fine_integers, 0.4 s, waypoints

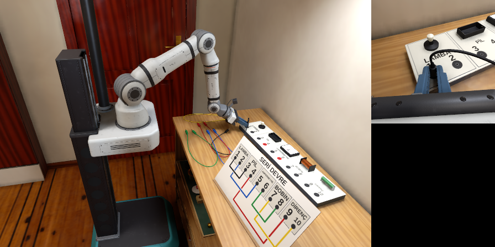R 688 112 52, 84 -19 -51, -22 -98 1, 12. Base. Camera 85 -1037 817, 18 83 -53, 98 -20 2
68753,11177,5220,26179,-2826,14918,1241,0,0,0

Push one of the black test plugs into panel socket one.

68681,11164,5110,26341,-2862,14698,3241,15,0,-1
